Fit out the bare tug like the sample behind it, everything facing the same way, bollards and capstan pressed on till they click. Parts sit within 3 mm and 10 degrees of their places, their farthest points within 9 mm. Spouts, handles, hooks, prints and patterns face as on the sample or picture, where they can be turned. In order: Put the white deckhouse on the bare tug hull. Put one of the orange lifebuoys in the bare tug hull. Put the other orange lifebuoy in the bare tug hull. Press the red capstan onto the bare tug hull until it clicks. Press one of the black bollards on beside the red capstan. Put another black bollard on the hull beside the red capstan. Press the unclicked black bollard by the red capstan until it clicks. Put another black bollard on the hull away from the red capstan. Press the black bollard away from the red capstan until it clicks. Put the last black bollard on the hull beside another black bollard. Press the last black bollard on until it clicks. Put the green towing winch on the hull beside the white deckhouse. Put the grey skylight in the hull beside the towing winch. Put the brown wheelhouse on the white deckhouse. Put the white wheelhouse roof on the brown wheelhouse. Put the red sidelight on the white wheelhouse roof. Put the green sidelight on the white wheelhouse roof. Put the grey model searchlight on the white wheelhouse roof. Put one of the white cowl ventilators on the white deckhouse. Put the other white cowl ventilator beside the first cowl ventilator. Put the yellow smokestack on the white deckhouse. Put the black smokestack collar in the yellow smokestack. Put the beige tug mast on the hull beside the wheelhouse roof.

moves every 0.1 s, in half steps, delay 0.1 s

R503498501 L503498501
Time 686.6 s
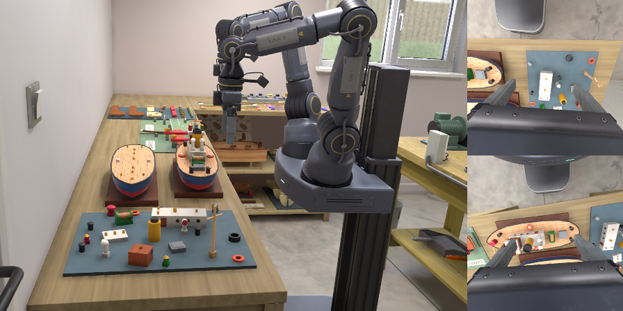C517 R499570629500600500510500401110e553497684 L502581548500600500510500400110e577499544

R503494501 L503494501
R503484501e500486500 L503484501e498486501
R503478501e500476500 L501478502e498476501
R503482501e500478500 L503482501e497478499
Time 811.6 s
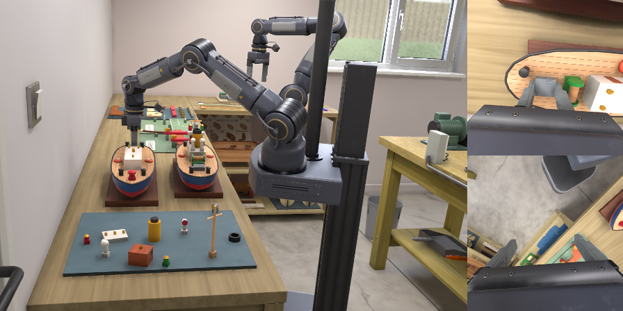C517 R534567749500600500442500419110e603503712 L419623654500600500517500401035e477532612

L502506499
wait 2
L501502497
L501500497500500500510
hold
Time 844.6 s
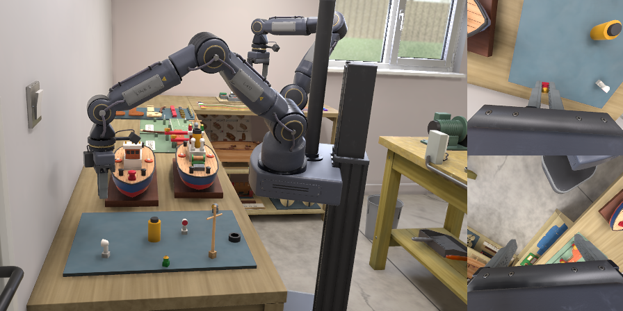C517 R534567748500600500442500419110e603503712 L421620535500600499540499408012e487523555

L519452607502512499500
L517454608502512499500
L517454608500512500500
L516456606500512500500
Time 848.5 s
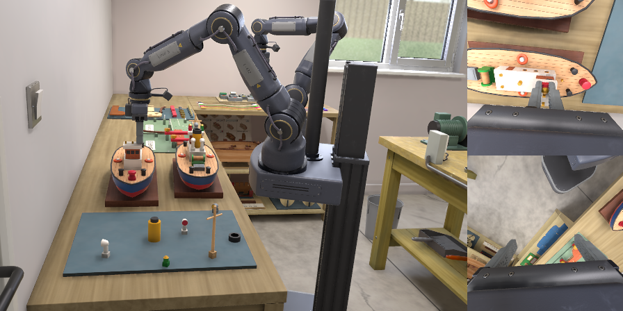C517 R534567749500600500442500419110e603503712 L432603605500600500517500401012e496506580

hold
hold
hold
hold
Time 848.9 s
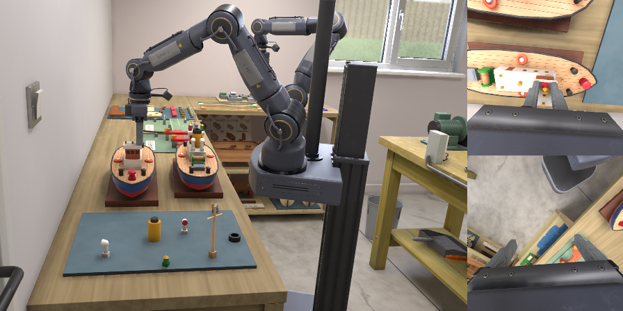C517 R534567749500600500442500419110e603503712 L432603605500600500516500401024e496506580

L501496497
L501486497
L502472499
L502454499
L504444492500498500505
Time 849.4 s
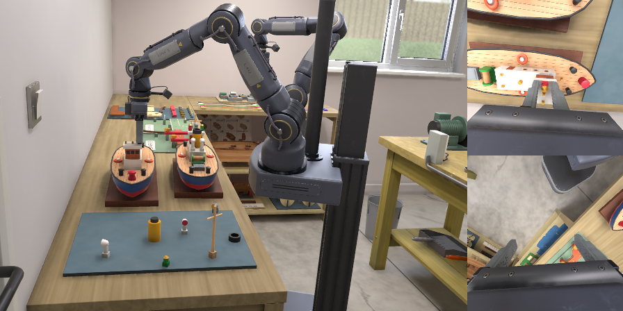C517 R534567749500600500442500419110e603503712 L432601605500600500516500401024e497506580

L513448462500494500500
L524462430500490500500
L532488406500484500500
L534510399500478500500
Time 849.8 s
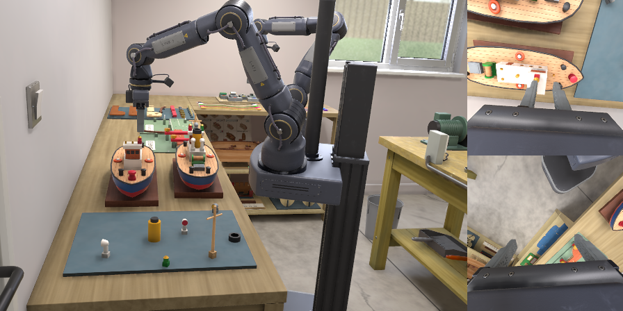C517 R534567749500600500442500419110e603503712 L435590595500600500521500402029e506501573

L533526398500474500500
L533528398500474500500
L534530399500474500500
L534530399500472500500
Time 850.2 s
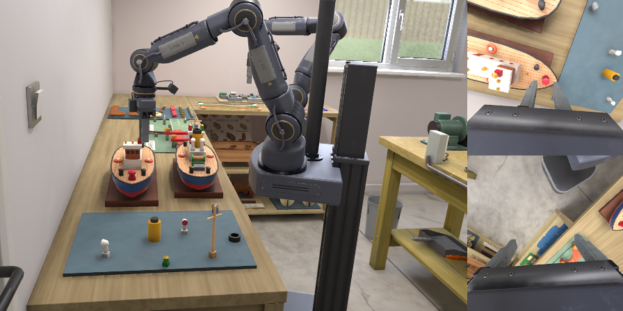C517 R534567749500600500442500419110e603503712 L441595577500600500536500407029e510500568

L534532399500470500500
L534532399500470500500
L534534401500470500500
L534534399500470500500
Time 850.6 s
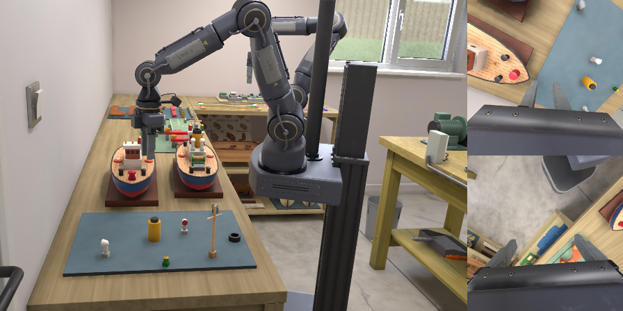C517 R534567748500600500442500419110e603503712 L448602554500600500557500418029e513501562

L534534399498470501500
L532534402498470501500
L532536402499470498500
L532536402500472500500
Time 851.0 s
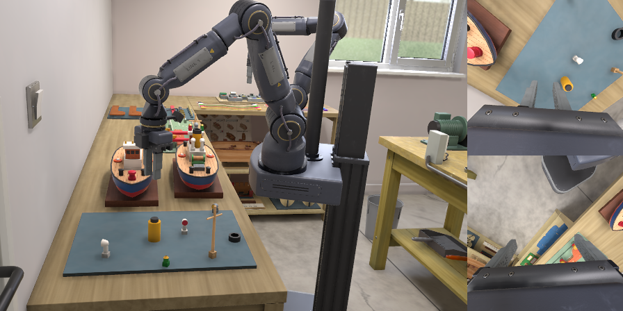C517 R534567748500600500442500419110e603503712 L454609536500600500571500430029e512503559

L534538399500472500500
L533536404500472500500
L531536405500474500500
L532538402498474501500
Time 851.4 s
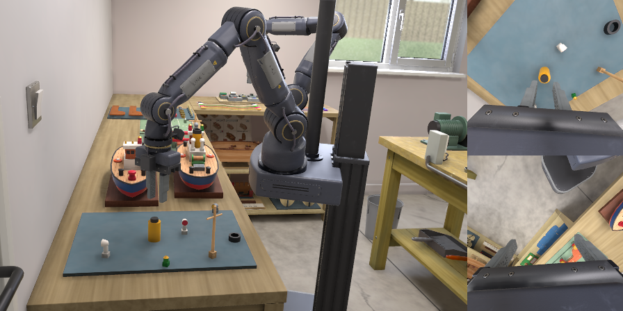C517 R534567748500600500442500419110e603503712 L461618513500600501585500448029e506510550

L531540405498478501500
L532542408500480500500
L528542420500482500500
L522540435498486501500
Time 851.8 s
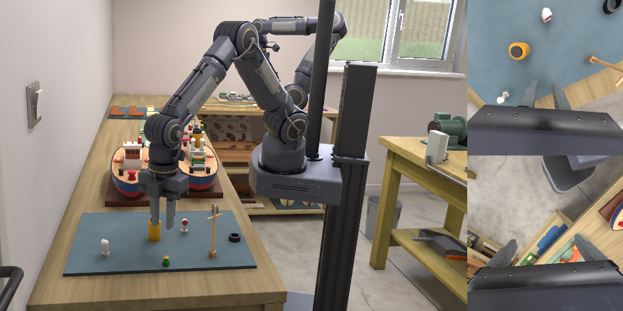C517 R534567748500600500442500419110e603503712 L466625495500600501592500460029e503517543

L515538455
L509530476
L503516491
hold
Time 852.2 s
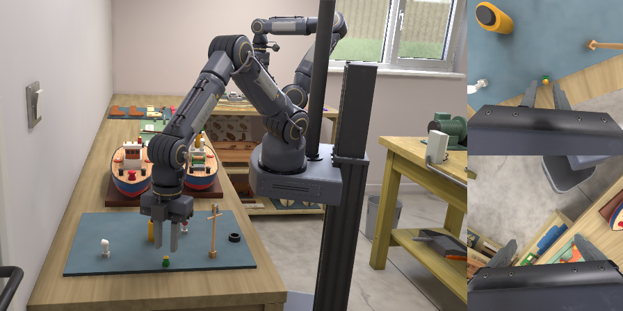C517 R534567748500600500442500419110e603503712 L469633485500600500594500466029e501525537

hold
L503498501
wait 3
L501498504
hold
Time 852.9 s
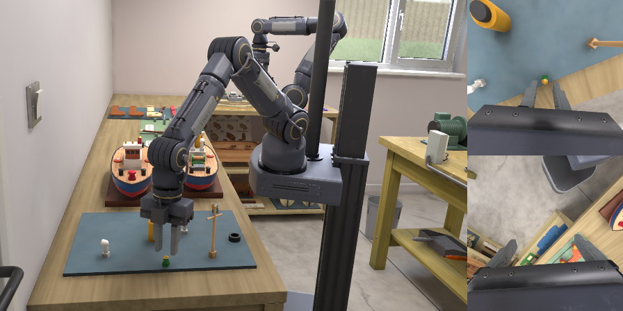C517 R534567748500600500442500419110e603503712 L469634485500600500594500466029e501525536

hold
L502498499
hold
L503508501500498500500
L501528502500496500500
L501538502500496500500
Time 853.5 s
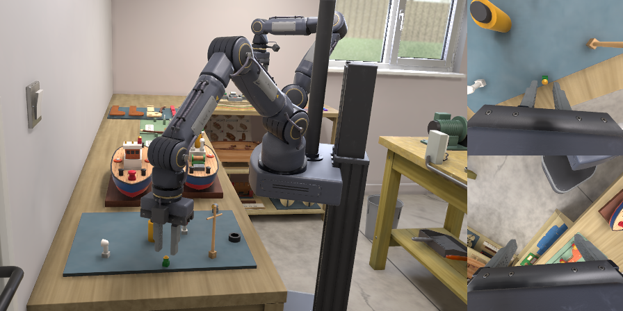C517 R534567748500600500442500419110e603503712 L469635485500600500594500467029e500526536

L500534500
L502522499
L503514501
hold
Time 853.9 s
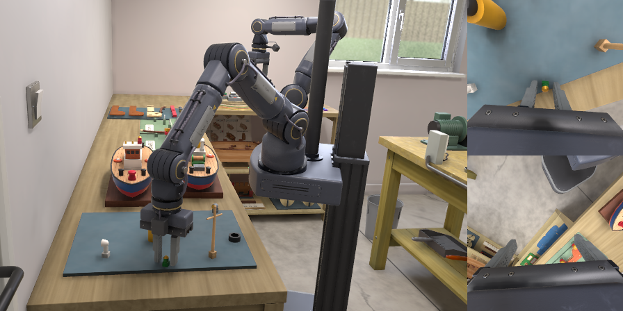C517 R534567748500600500442500419110e603503712 L469642485500600500595500468029e498530534

hold
hold
L500498500500500500471
hold
hold
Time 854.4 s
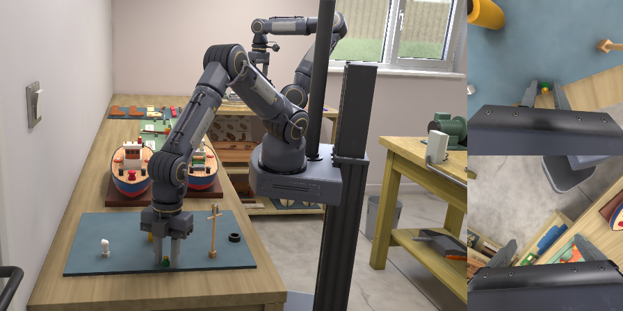C517 R534567748500600500442500419110e603503712 L469642485500600500595500468029e498530534

hold
hold
hold
L503500501
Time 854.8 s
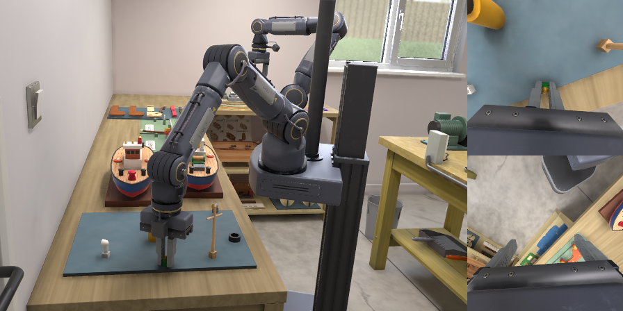C517 R534567748500600500442500419110e603503712 L469642485500600500595500468013e498530534

hold
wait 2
L501482504
L499462509
L488438529501502502500
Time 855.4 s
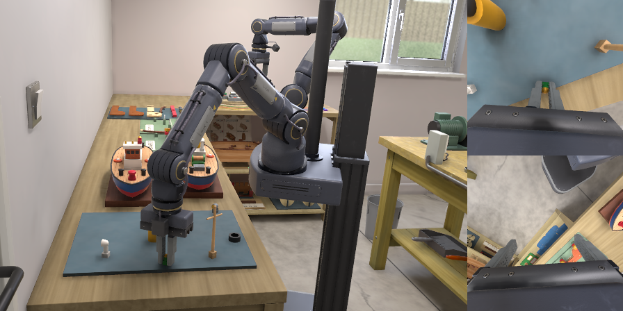C517 R534567748500600500442500419110e603503712 L469640486500600500595500468012e498529535

L481430552500508500500
L470426572500514500500
L467432583500518500500
L465440588500520500500
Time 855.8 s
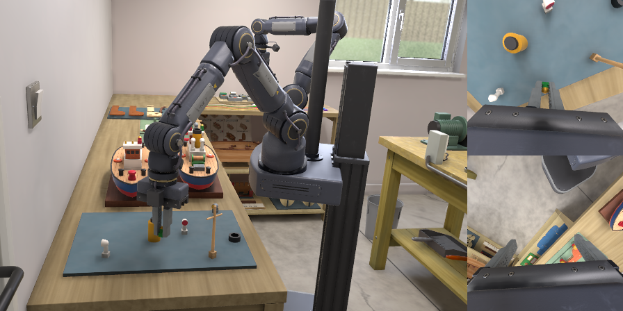C517 R534567748500600500442500419110e603503712 L464627497500600500592500462012e501519542

L464446593502524499500
L463452595502526499500
L461456596500528500500
L461462596500528500500
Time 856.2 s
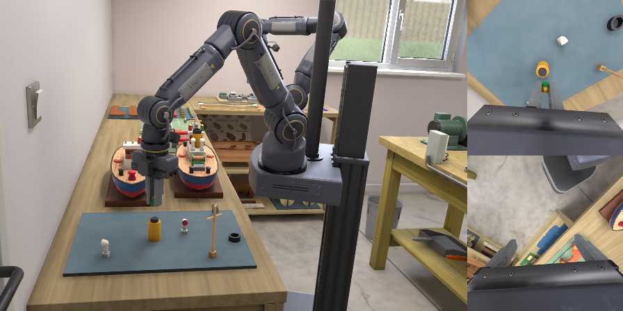C517 R534567748500600500442500419110e603503712 L457616516500600500585500447012e506509552

L461466598500530500500
L462468600502530499500
L459468598500530500500
L458468601500532500500
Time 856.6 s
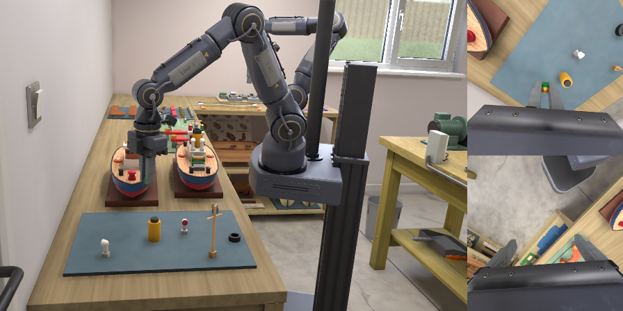C517 R534567748500600500442500419110e603503712 L449609536500600500572500430012e508505559

L459472598500532500500
L460472600502532499500
L461474598502530499500
L460474600500530500500
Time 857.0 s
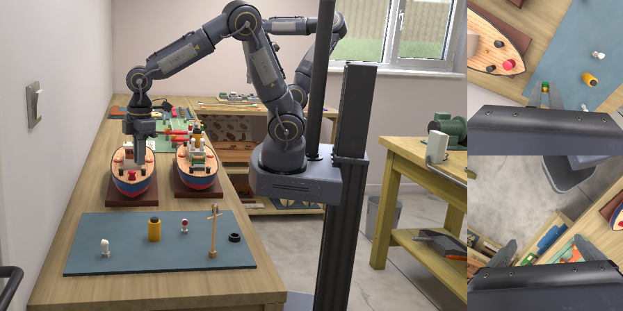C517 R534567748500600500442500419110e603503712 L440603557500600500554500416012e507503564

L459476598500530500500
L459474598501530502500
L460476600503528501500
L460476600500526500500
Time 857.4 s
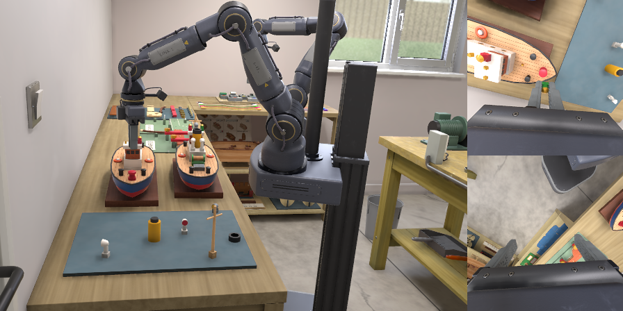C517 R534567748500600500442500419110e603503712 L432598577500600500535500406012e502504570

L461480596500524500500
L463488591500522500500
L470496578501516502500
L479508555501510502500
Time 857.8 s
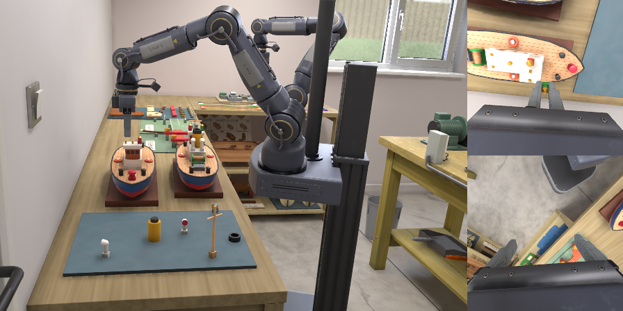C517 R534567749500600500442500419110e603503712 L423595599500600499518499402012e494508580

L489514531
L495512512502500499500
hold
hold
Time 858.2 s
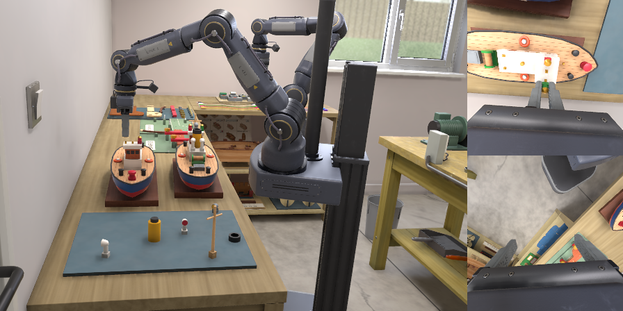C517 R534567749500600500442500419110e603503712 L421597603500600500516500401012e491510583

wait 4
L501498497
hold
hold
L503508497
L503514497
L501518497
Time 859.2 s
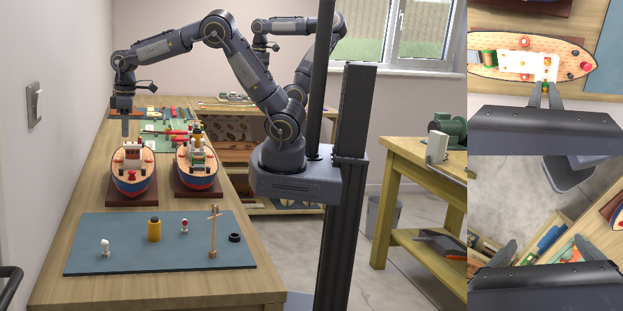C517 R534567749500600500442500419110e603503712 L421598603500600500516500401012e491510583

L501514497e494506494
L502512499
L502510499
L502510499
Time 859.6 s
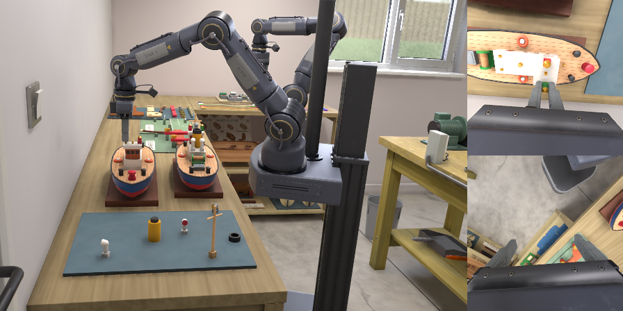C517 R534567749500600500442500419110e603503712 L421601603500600500516500401012e490511582

L501510497
L501508497
L502506499
hold
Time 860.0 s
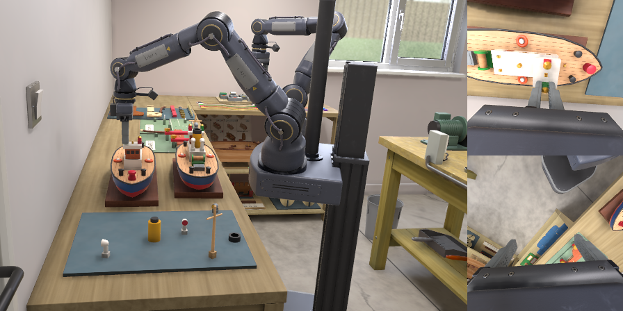C517 R534567749500600500442500419110e603503712 L421603603500600500516500401012e490512582

hold
L502502499
L502500499500500500512
hold
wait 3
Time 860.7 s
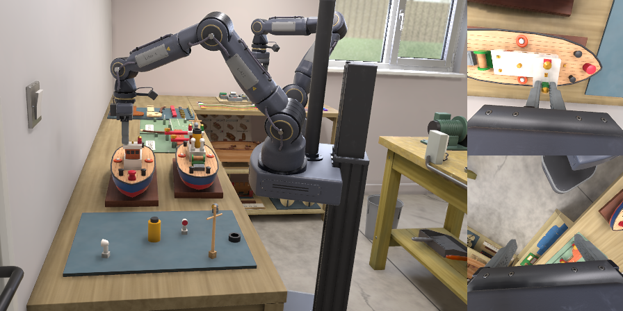C517 R534567749500600500442500419110e603503712 L421603603500600500516500401023e490512582

hold
L501492497
L501472497
L507448496500502500500
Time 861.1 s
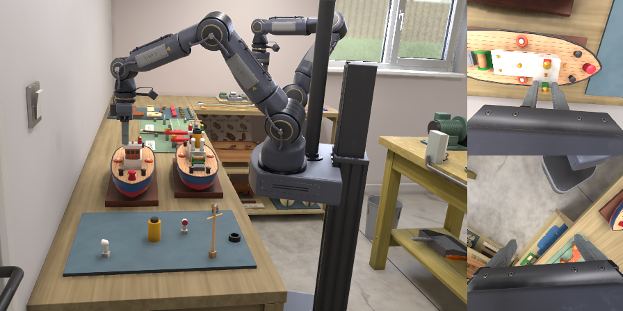C517 R534567749500600500442500419110e603503712 L421601603500600500516500401024e490511582

L531438486500506500500
L556444472500510500510
L580472461500516500500
L589502456500522500500
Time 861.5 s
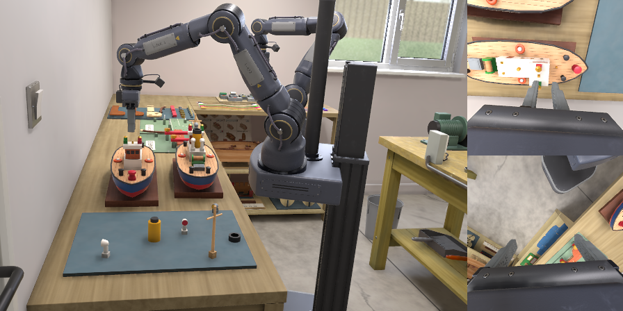C517 R534567749500600500442500419110e603503712 L429591599500600500511500401024e497506579

L592526453500524500500
L590536453500526500500
L589540456500526500500
L589544456499528498500
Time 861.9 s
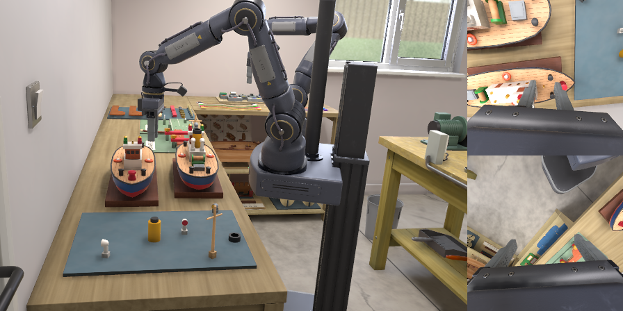C517 R534567749500600500442500419110e603503712 L449598588499600500491500400034e514499568

L589548456499528498500
L587550456500526500500
L585550457500526500500
L584550459500526500500
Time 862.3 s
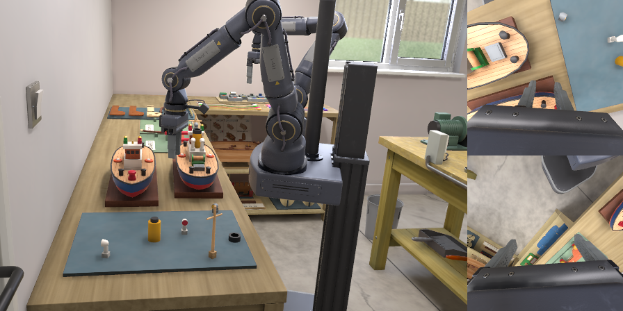C517 R534567748500600500442500419110e603503712 L467608579500600500472500404034e523497563

L584552459500526500500
L586556459500524500500
L583556457499522498500
L580556461499520498500
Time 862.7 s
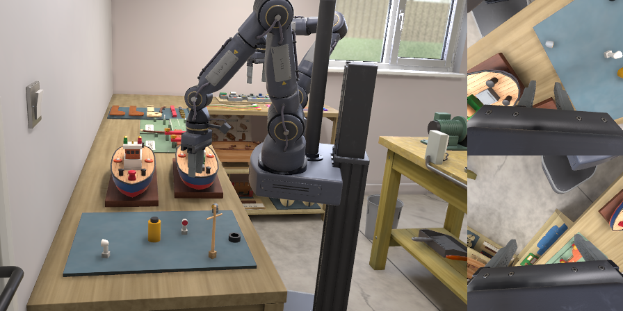C517 R534567748500600500442500419110e603503712 L484620571500600500456500410034e527497560

L567554467500516500500
L554552473500512500500
L536544481
L522532489
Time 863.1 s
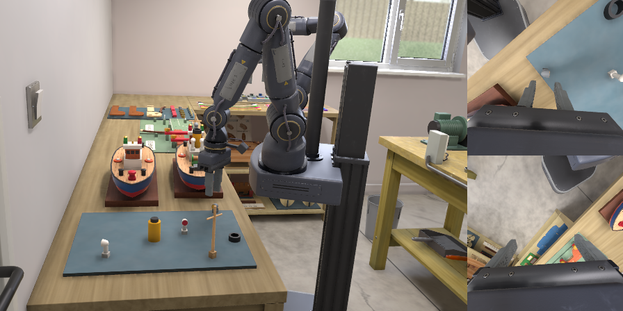C517 R534567748500600500442500419110e603503712 L495629565500600500448500415034e524498559

L509518495
hold
hold
hold
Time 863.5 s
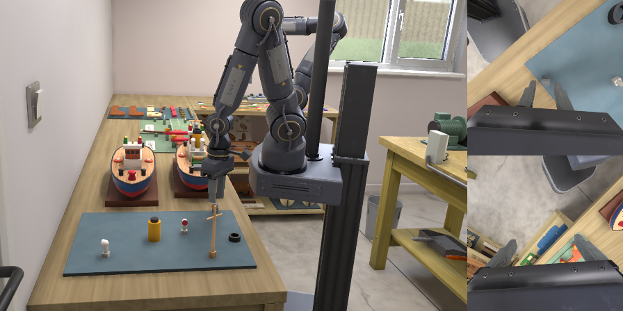C517 R534567748500600500442500419110e603503712 L496633564500600500448500414034e520500559

hold
hold
L500500500
hold
L500500500
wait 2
L501518502
L501536502
L500538500
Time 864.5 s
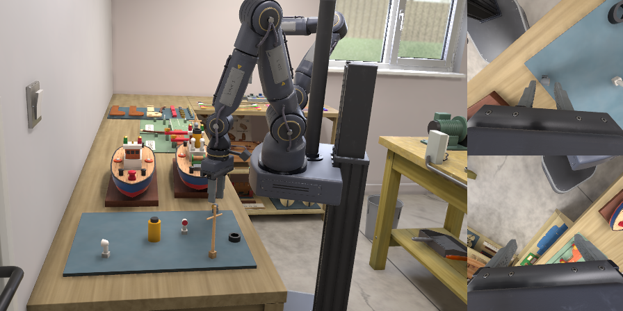C517 R534567748500600500442500419110e603503712 L496634565500600500448500415034e517500559

L500528500
L502516499
L502510499
hold
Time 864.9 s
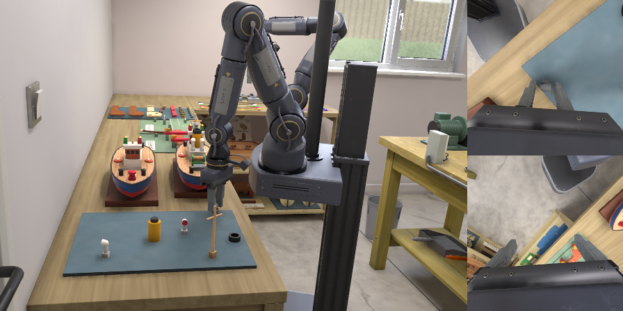C517 R534567748500600500442500419110e603503712 L496641565500600500448500414034e507505561

L500502500
hold
L500500500500502500466
hold
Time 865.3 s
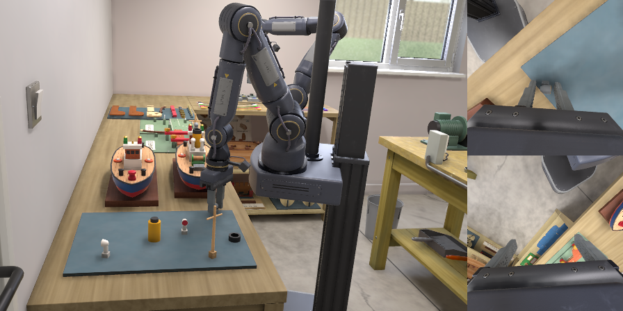C517 R534567748500600500442500419110e603503712 L496641565500600500448500415034e506505561

hold
hold
hold
hold
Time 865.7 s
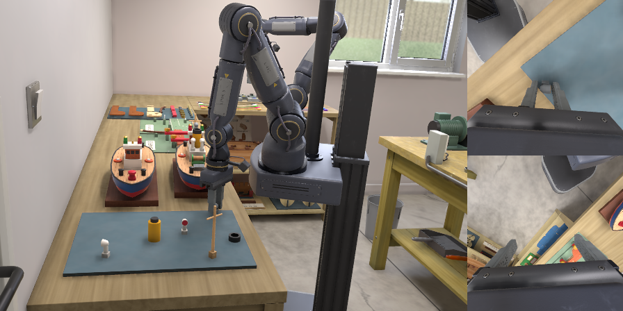C517 R534567748500600500442500419110e603503712 L496641565500600500447500415018e506505561

hold
hold
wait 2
L502482499
L498462501
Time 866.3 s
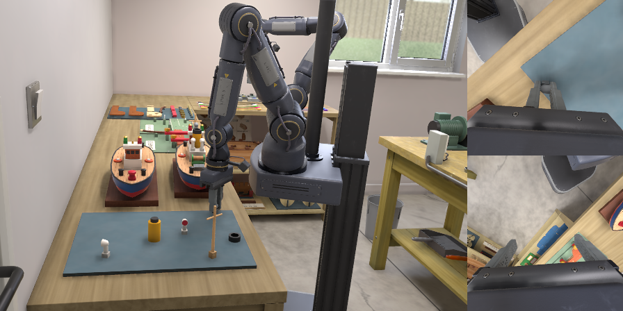C517 R534567748500600500442500419110e603503712 L496641565500600500447500415017e506505561

L488436502500498500500
L472420504500494500500
L453416510500490500500
L436420518500486500500
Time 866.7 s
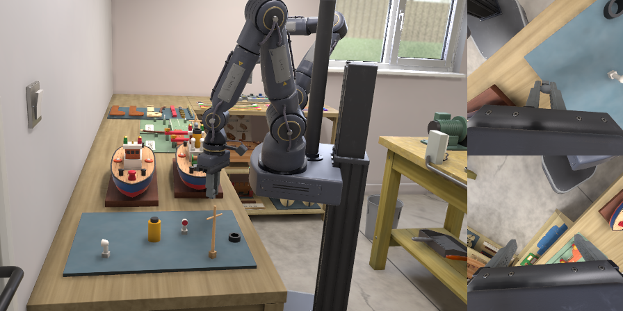C517 R534567748500600500442500419110e603503712 L492627565500600500450500414017e522499559

L424428524500482500500
L417436528500478500500
L415444530500476500500
L414448533500474500500
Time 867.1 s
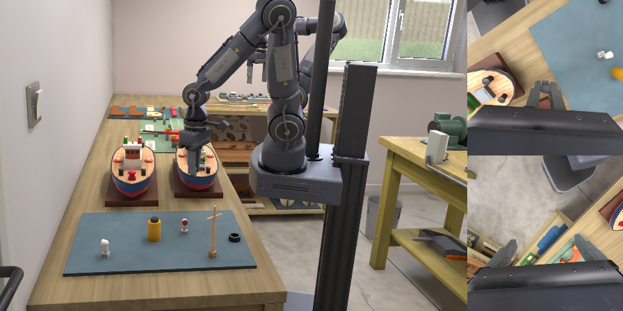C517 R534567748500600500442500419110e603503712 L474611572500600500464500407017e527497561

L415450537501474502500
L414452541501472502500
L416454545500472500500
L419454548500472500500
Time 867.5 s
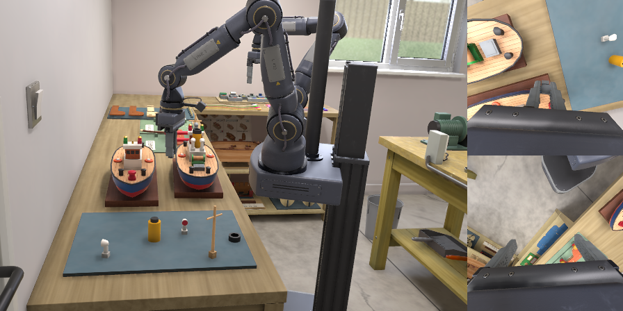C517 R534567748500600500442500419110e603503712 L456602580500600500483500401017e518498564

L416456553501470502500
L421460556501472502500
L422470560500474500500
L423478564500474500500
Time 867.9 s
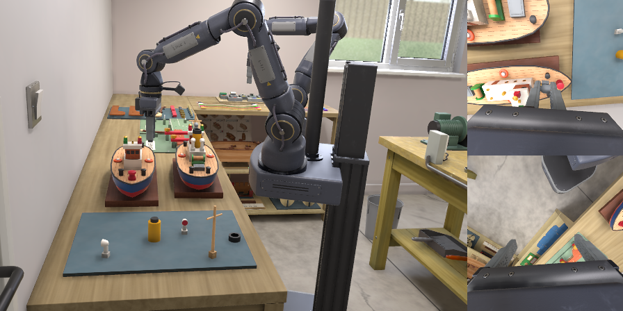C517 R534567749500600500442500419110e603503712 L439593592500600500503500400017e507501571

L433492561500478500500
L445504553501482502500
L464518534
L481522519
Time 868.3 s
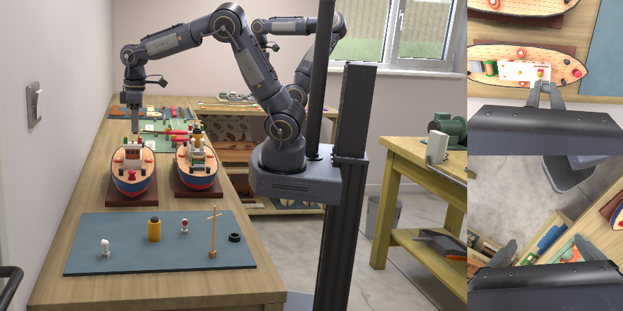C517 R534567749500600500442500419110e603503712 L428594603501600499516499401017e497506579

L494516506
hold
hold
hold
hold
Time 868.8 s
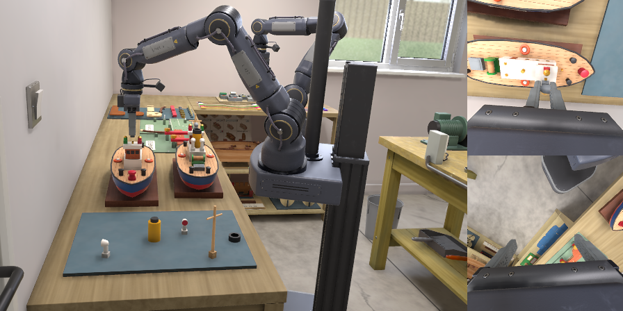C517 R534567749500600500442500419110e603503712 L427596604500600500516500401017e495507580

hold
L503498497
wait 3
L502506499500498500500
L502514499
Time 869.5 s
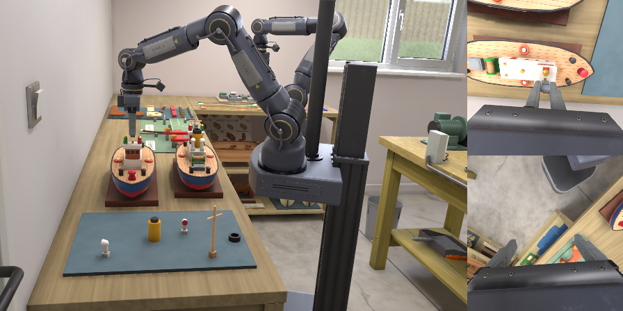C517 R534567749500600500442500419110e603503712 L427596604500600500516500401017e495507580

L502518499
L501514497
L503512497
L503510497
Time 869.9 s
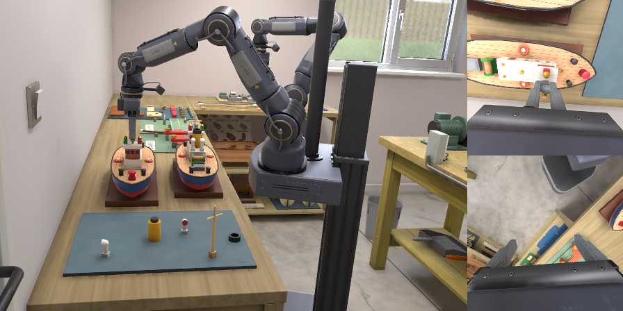C517 R534567749500600500442500419110e603503712 L427599604500600500517500401017e494508580

L502510499
L502510499
L502510499
L502508499
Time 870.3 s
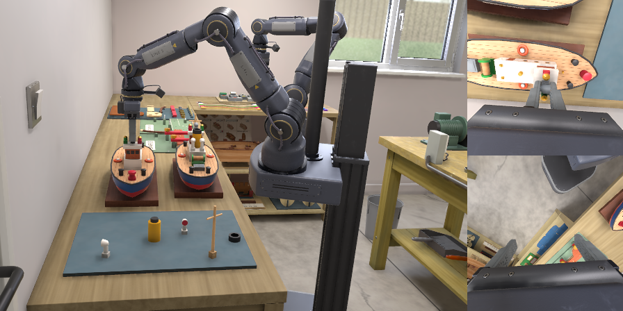C517 R534567749500600500442500419110e603503712 L427602604500600500517500401017e493509580

hold
hold
L501502497
L501500497500500500512
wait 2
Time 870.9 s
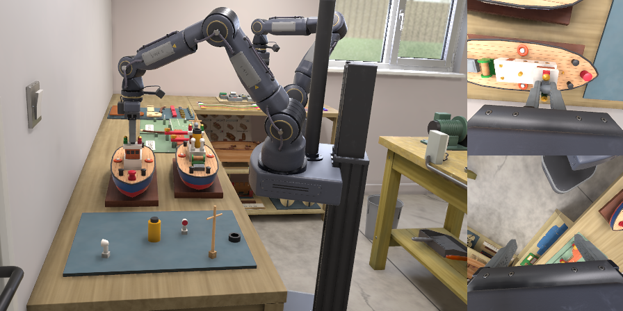C517 R534567749500600500442500419110e603503712 L427602604500600500517500401017e493509580

hold
L502498499
hold
L502494499
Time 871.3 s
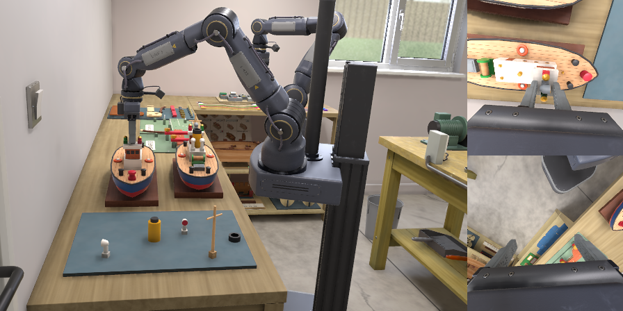C517 R534567749500600500442500419110e603503712 L427602604500600500517500401029e493509580

L502474499
L505448494
L521436473
L539442444
